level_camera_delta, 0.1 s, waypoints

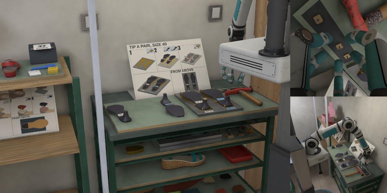R 446 589 1875, 0 100 0, -94 0 -33, 46, tips 0 -31 146, 29 -9 147, 18 25 147, -18 25 147, -30 -10 146. Base. Camera 665, -1 34 94, 100 3 0

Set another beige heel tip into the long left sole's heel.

R499503503t500500500i500500500m501501500r500501500l500500500 B501500500
